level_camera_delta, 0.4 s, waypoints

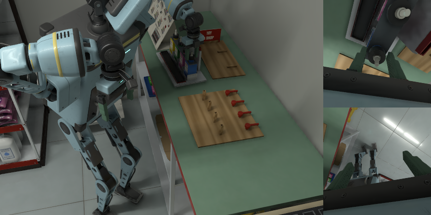R -140 662 747, 0 100 0, -56 0 -83, 110. L 157 938 1463, -1 100 0, 88 0 48, 45. Base. Camera 1091, 0 67 75, 100 0 0

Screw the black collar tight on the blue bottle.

R499500500500500500500 L500500500500500500455 B500500500
